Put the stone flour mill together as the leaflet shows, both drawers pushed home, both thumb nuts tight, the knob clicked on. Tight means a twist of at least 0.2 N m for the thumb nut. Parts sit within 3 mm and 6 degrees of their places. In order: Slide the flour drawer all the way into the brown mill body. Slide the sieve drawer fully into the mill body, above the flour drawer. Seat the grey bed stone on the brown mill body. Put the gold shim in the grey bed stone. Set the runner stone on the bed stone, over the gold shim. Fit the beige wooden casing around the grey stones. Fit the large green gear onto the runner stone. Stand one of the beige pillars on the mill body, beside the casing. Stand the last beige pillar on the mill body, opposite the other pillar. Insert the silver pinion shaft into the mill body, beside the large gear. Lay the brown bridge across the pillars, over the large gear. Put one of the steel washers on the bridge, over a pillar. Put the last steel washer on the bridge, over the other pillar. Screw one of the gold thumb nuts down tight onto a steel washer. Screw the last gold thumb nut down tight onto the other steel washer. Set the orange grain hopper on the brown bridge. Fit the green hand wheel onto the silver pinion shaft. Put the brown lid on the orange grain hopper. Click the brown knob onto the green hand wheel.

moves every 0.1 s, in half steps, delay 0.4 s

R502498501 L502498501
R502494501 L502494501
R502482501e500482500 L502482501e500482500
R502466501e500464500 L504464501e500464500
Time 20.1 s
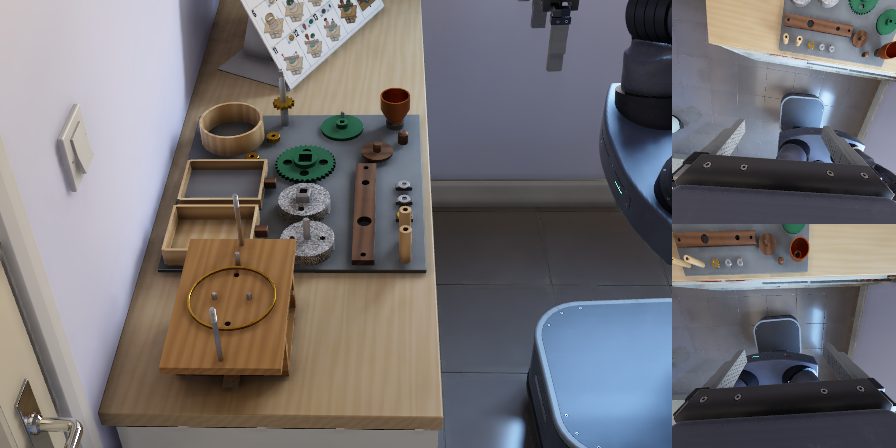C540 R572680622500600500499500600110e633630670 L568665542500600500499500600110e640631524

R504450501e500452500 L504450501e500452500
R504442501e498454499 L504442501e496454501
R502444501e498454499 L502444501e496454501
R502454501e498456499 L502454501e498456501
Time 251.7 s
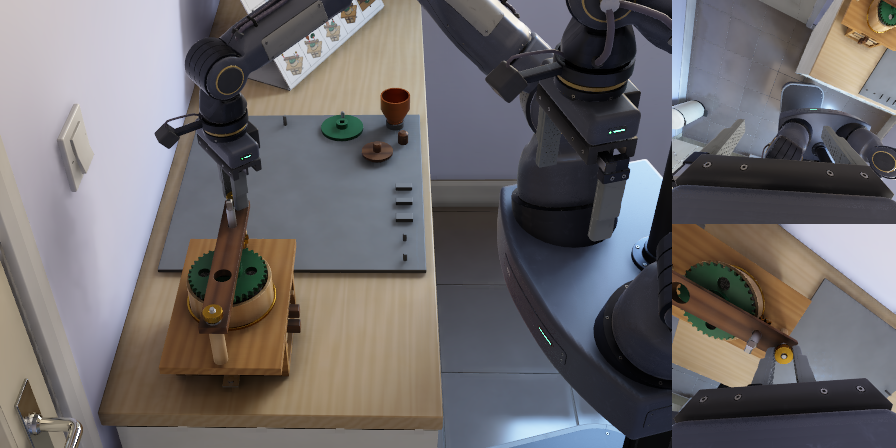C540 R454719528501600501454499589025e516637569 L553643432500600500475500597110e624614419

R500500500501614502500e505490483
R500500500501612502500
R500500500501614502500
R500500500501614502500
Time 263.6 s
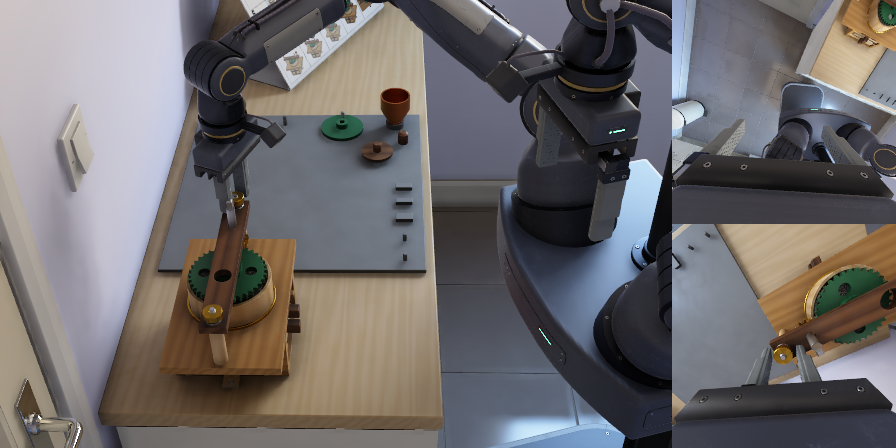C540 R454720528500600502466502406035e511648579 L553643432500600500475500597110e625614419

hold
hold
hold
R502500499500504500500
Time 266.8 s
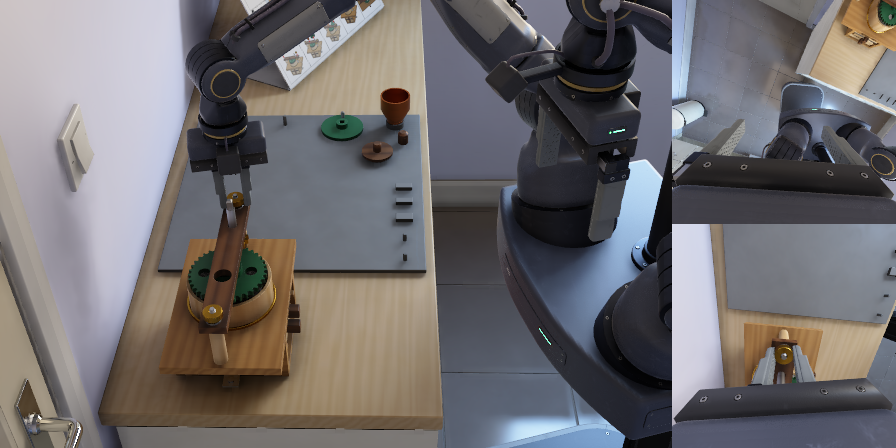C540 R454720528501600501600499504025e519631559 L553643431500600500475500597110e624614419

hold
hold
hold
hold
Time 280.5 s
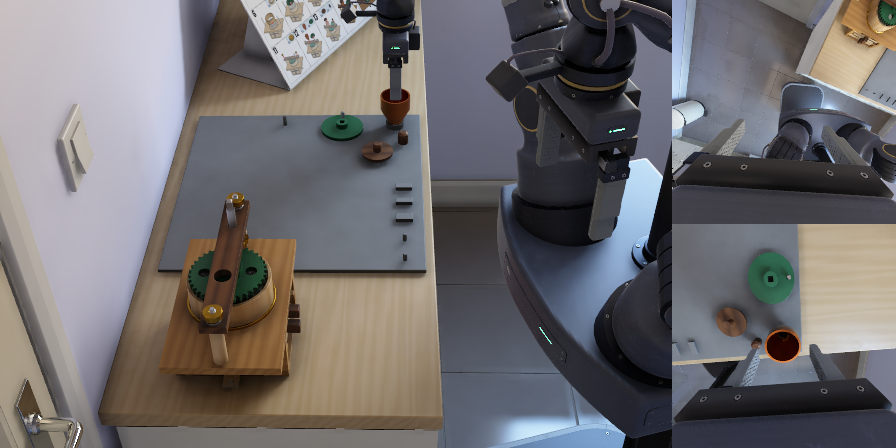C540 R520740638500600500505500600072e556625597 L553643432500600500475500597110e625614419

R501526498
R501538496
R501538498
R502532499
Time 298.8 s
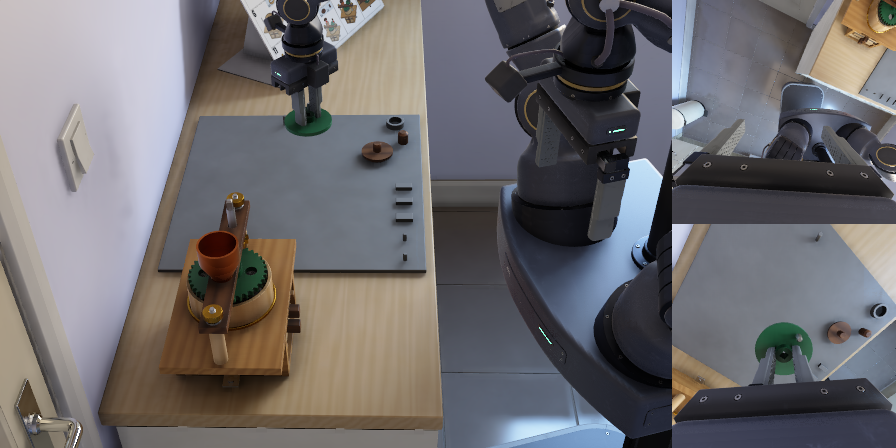C540 R480727594500600501574499567023e544623586 L553643432500600500475500597110e625614419

R469458401500500500500
R468458398
R468462397
R468464398
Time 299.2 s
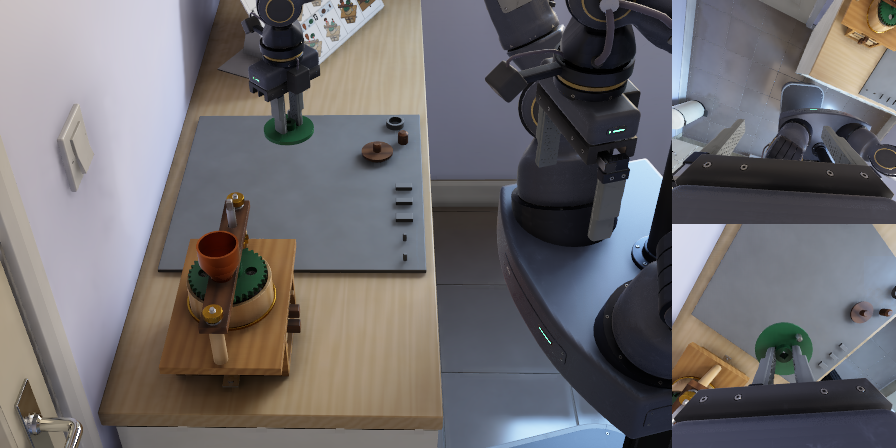C540 R472716571500600500573500568023e541621580 L553643432500600500475500597110e625614419

R468468398
R466474396
R468482397e447526455
R470492405
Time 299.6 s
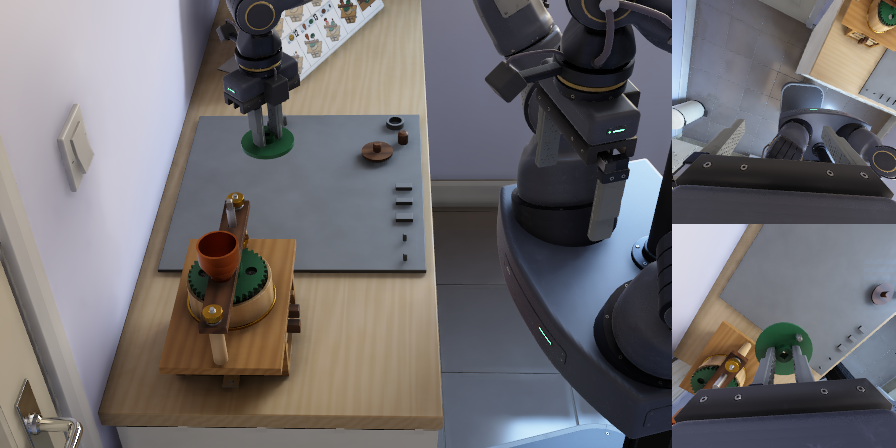C540 R466708553500600500573500568023e535622574 L553643432500600500475500597110e625614419

R477502424
R483508445
R493506473
R498502491
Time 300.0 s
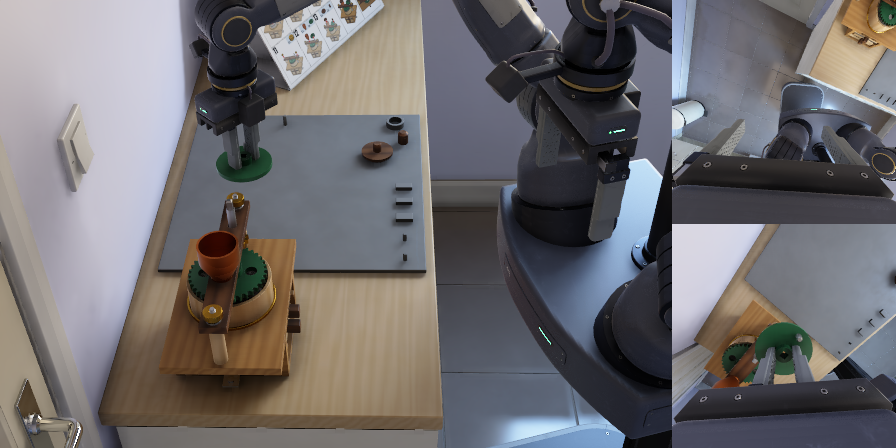C540 R458702529500600500573500568023e525626565 L553643431500600500475500597110e625614419

hold
R501498502500498500500
hold
R502498501
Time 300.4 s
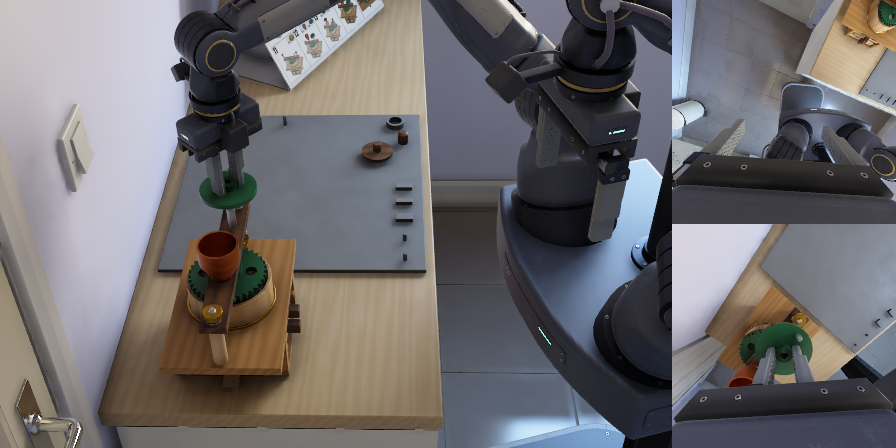C540 R454704517500600500573500568023e519630558 L553644431500600500475500597110e625614419

hold
hold
R503498503
hold
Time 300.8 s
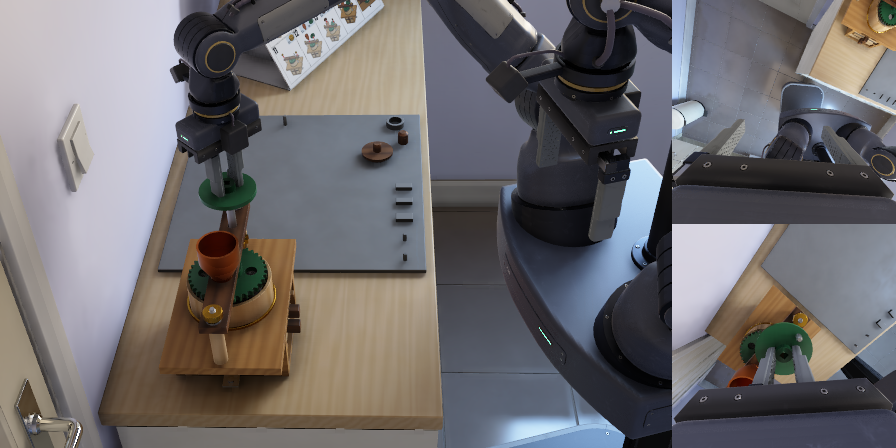C540 R454704517500600500573500568023e519630558 L553643431500600500475500597110e625614419

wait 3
R502502501
R502506501
R502510501
R502510501
R502508501
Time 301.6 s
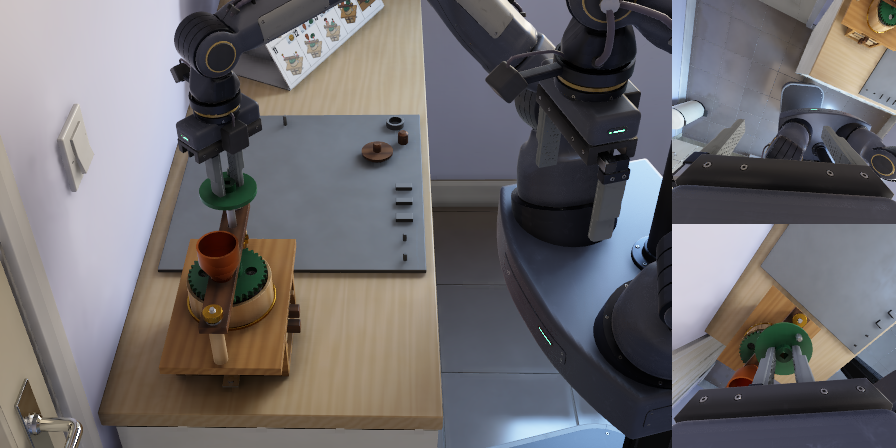C540 R454704517500600500573500568023e519630558 L553643431500600500475500597110e625614419

R502508501
R502506501
R502506501
R502508501
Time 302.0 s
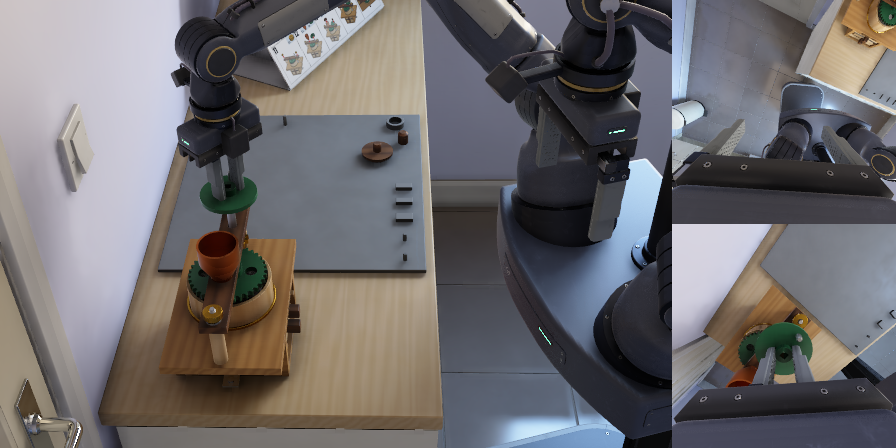C540 R454706517500600500573500568023e518630558 L553643431500600500475500597110e625614419

R502510501
R502510501
R502508501
R502508501
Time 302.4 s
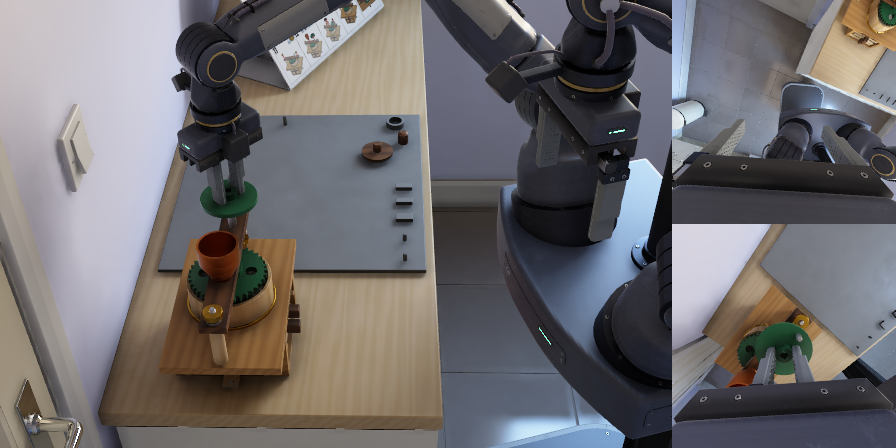C540 R454707517500600500573500568023e518631558 L553643431500600500475500597110e625614419

R504508501
hold
R502500501
hold
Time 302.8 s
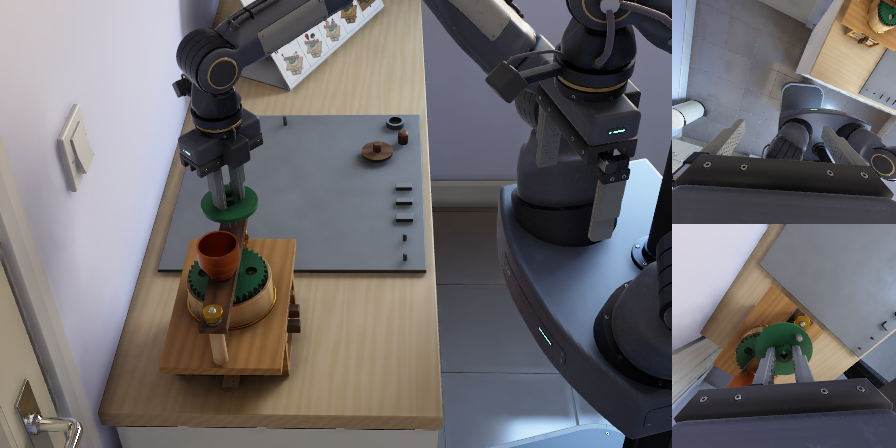C540 R454710517500600500573500568023e517631558 L553643431500600500475500597110e625614419

hold
R502498501501500502510
R502498501501500502509
R502498501500500500500
hold
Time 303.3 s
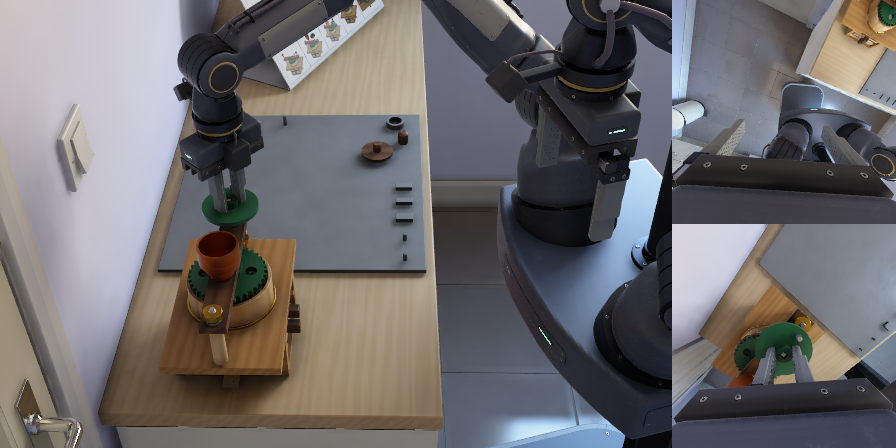C540 R454711517500600500573500568023e517632558 L553643431500600500475500597110e625614419

R502498501
R502484501
R505468506
R516454524500494500500
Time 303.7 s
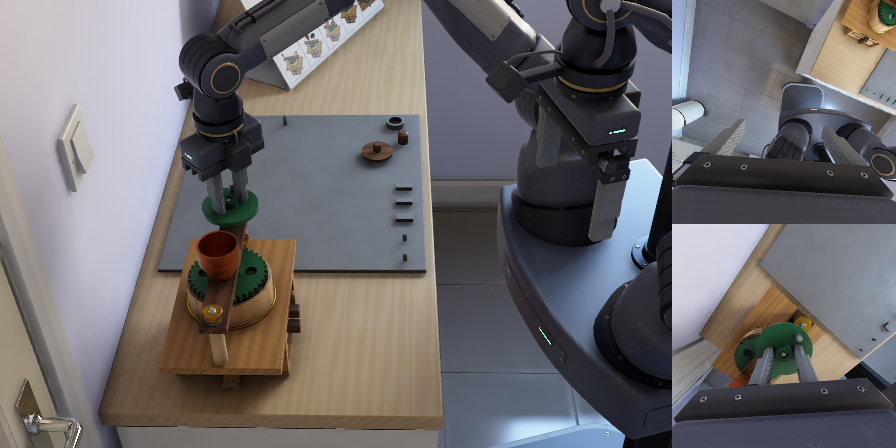C540 R454711517499600501573500568032e517631558 L553643431500600500475500597110e625614419

R529450544500488500500
R542470569500484500500
R551500586500480500497
R555524594500478500500
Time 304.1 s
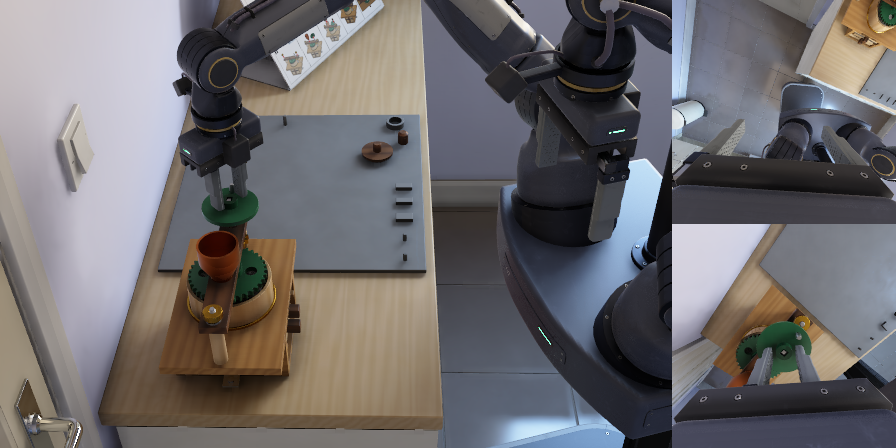C540 R454708517500600501573500568032e518631558 L553644431500600500475500597110e625614419

R556532592500476500500
R555536588500476500500
R553540587500478500500
R551544586501478498500
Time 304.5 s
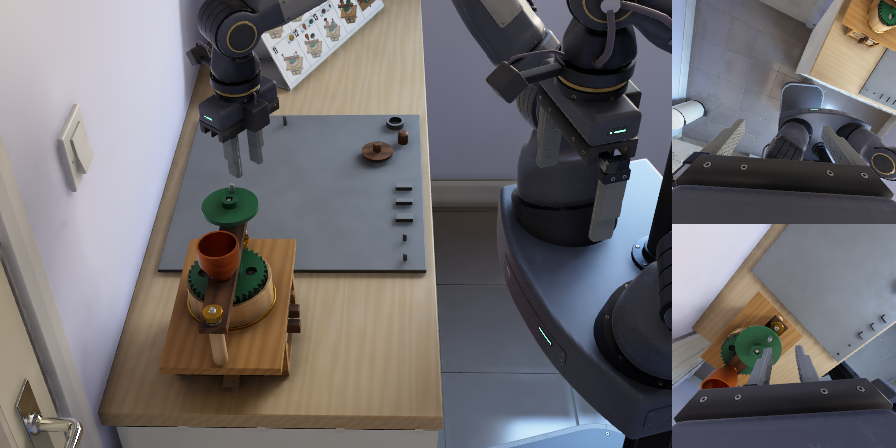C540 R461703530499600500565500576032e528624566 L553643431500600500475500597110e625614419

R551546586501478498500
R552548584500478500500
R552548584500480500500
R554548585500482500500e528500525
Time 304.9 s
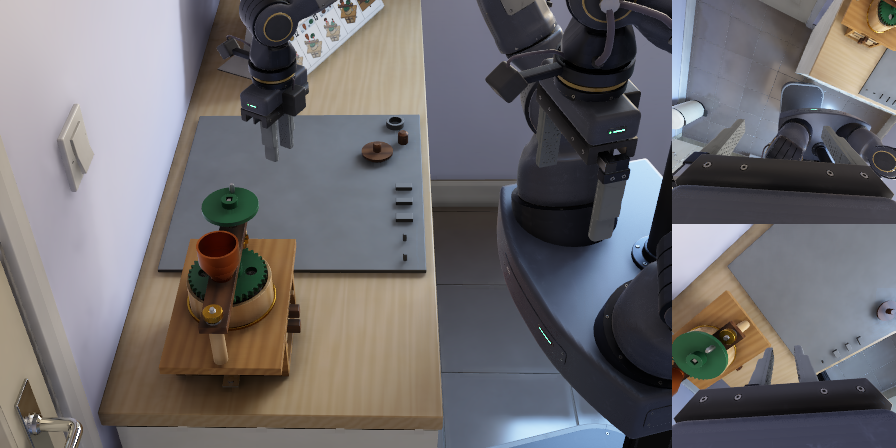C540 R472710548499600500552501586029e539620575 L553643431500600500475500597110e625614419

R551548582500482500500
R552550584500482500500
R552552584502482501500
R551550582502482501500
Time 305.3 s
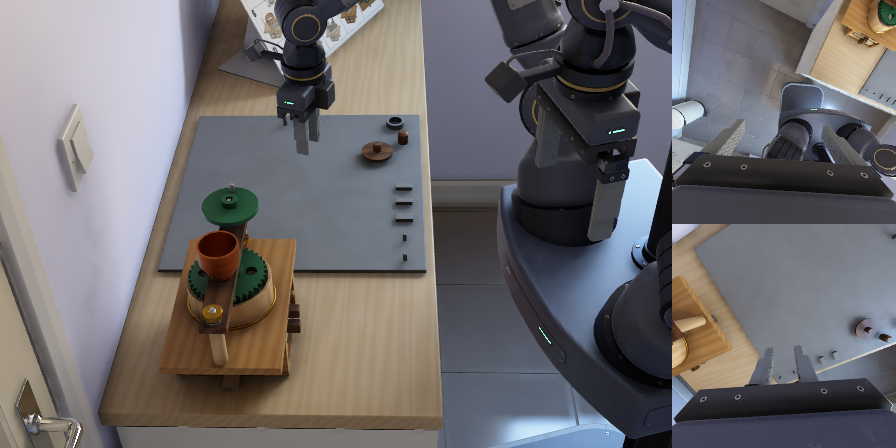C540 R482721566500600500538500593029e546619580 L553643431500600500475500597110e625614419

R551552582500482500500
R550552584500482500500
R551550582500482500500
R549548579500482500500
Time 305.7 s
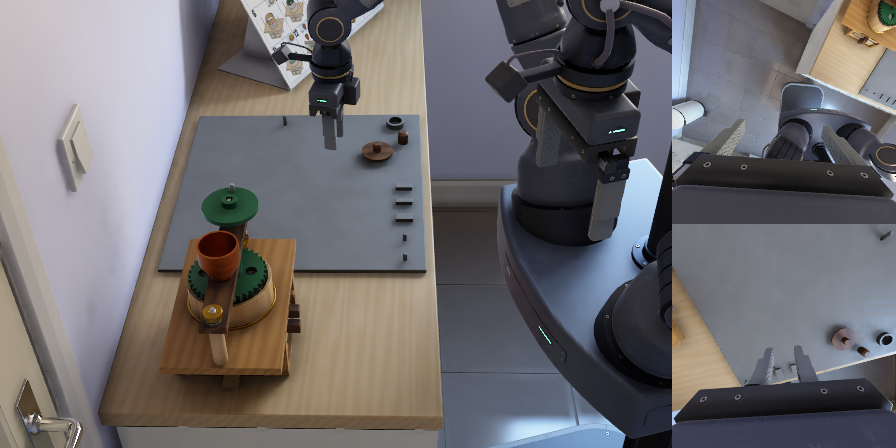C540 R492731583499600500526500597029e550619584 L553643432500600500475500597110e625614419

R547544574502484501500
R537534559502490501500
R527522543500494500500
R516510524
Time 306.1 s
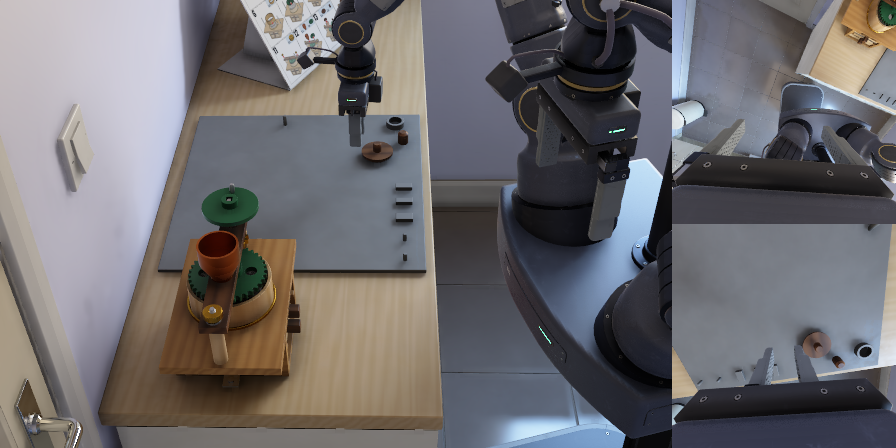C540 R501741597499600500515501599029e551622590 L553643432500600500475500597110e625614419

hold
hold
R501498498
hold
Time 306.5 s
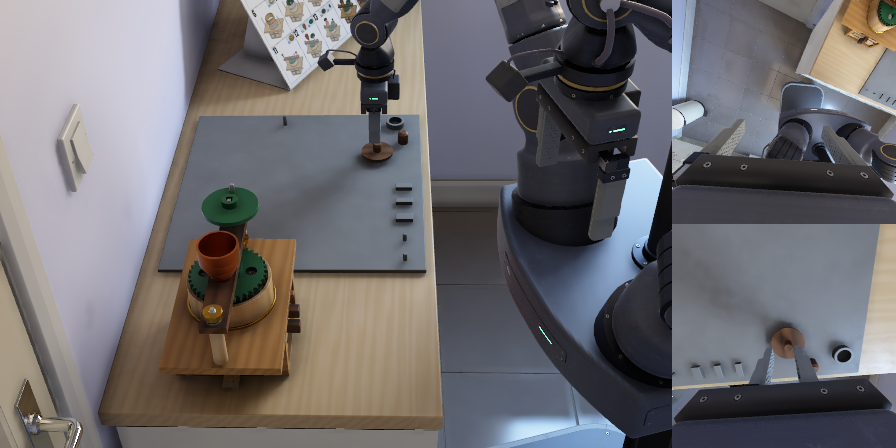C540 R510750612499600499505501600029e552626596 L553643432500600500475500597110e625614419

hold
R501498498
R499500498
hold
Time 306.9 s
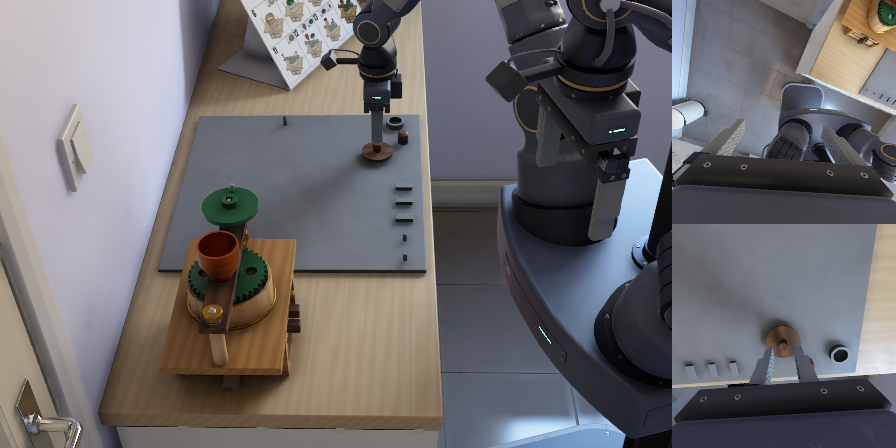C540 R511750613499600499505501600029e552627597 L553643432500600500475500597110e625614419

hold
R502498499
hold
R502504499
R502516499
R502526499502500499500
R501530498
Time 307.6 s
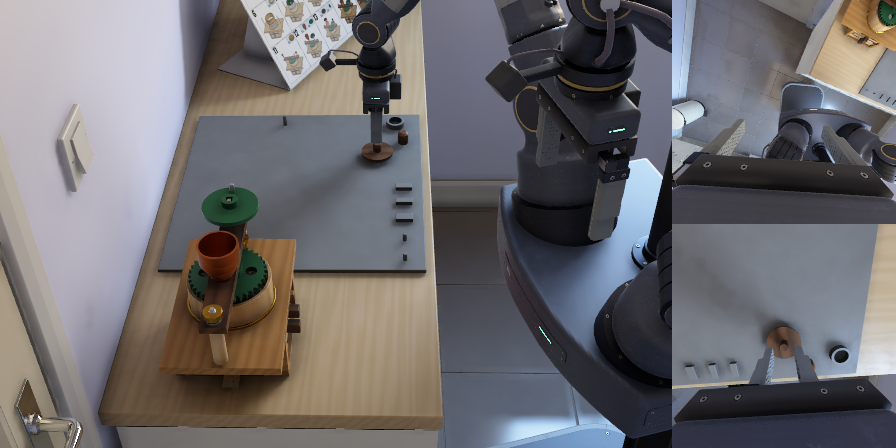C540 R510750613499600499505501600029e552627597 L553643432500600500475500597110e625614419

R501528498
R502522501
R502512501
R502504501
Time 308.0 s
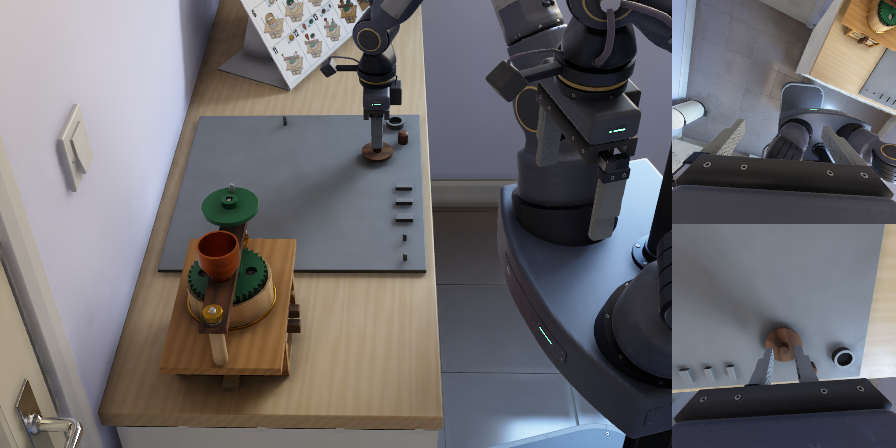C540 R511754613500600500505500600029e550628598 L553643432500600500475500597110e625614419

hold
hold
hold
R501498498500500500471
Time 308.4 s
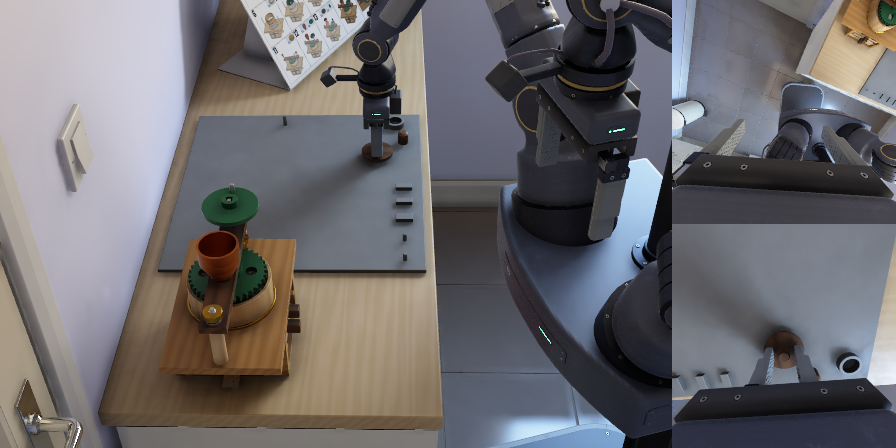C540 R511758613500600500505500600029e547631599 L553643432500600500475500597110e625614419

hold
hold
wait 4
R502492499
R501480496
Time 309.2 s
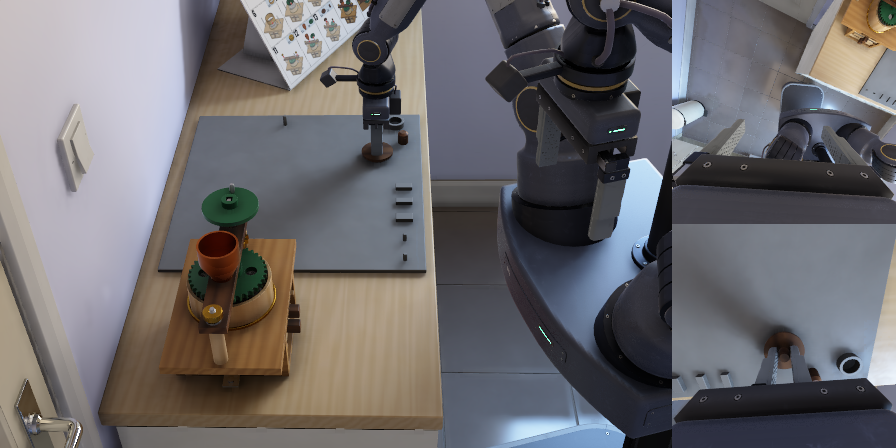C540 R510758613500600501505499600015e547631599 L553643432500600500475500597110e625614419

R493460481
R484440464
R474430442e524460461
R468426426
R463428416
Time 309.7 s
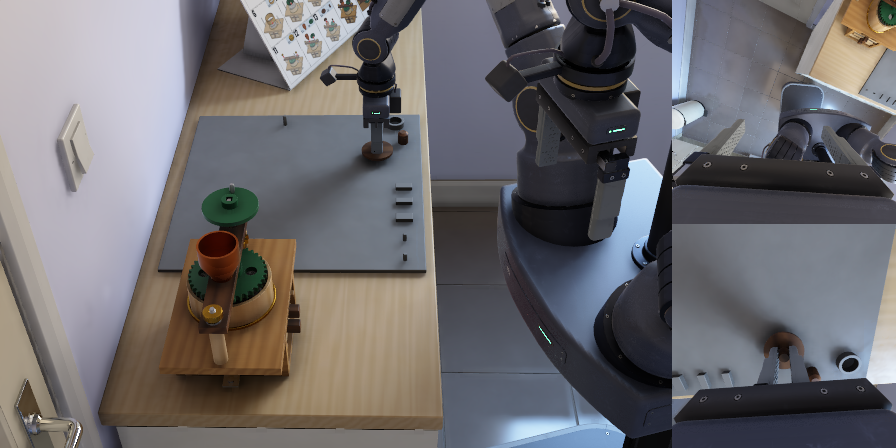C540 R510757613500600501505499600015e548630599 L553643432500600500475500597110e625614419

R461430413
R459434413
R461438413
R458438410
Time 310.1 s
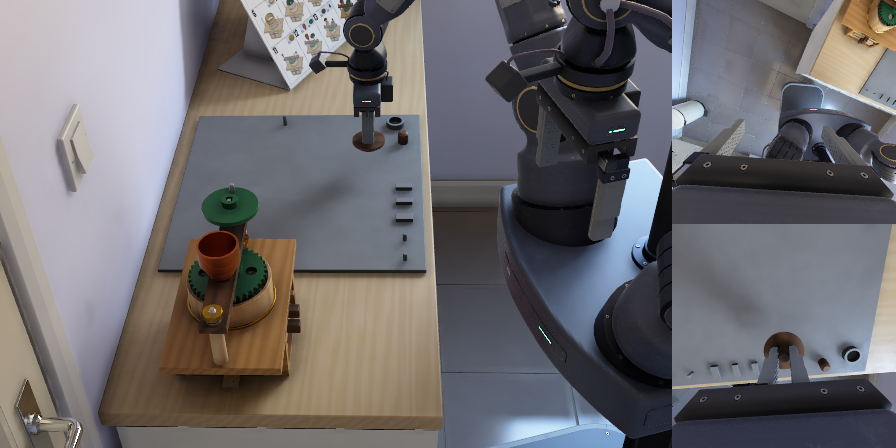C540 R505744602500600501505499600015e552623591 L553643432500600500475500597110e625614419

R460442411
R459444408
R459444408
R459446408
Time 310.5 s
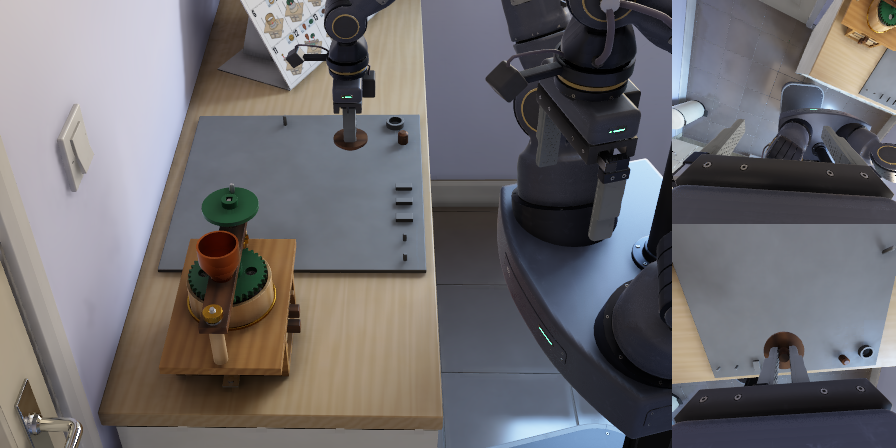C540 R497730584500600501505499600015e554618584 L553643432500600500475500597110e625614419

R457448408
R457450408
R456450403
R457454406e447518482
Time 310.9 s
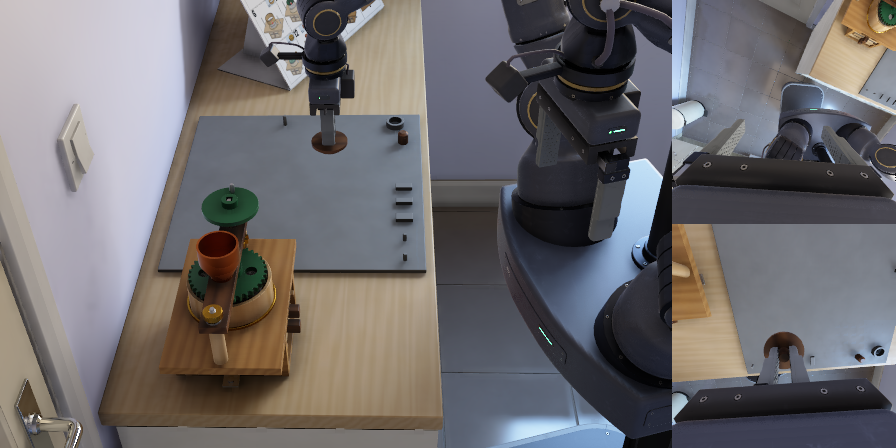C540 R488718566500600501505499600015e552617580 L553643432500600500475500597110e625614419

R456456403
R455460405
R456462401
R456466401
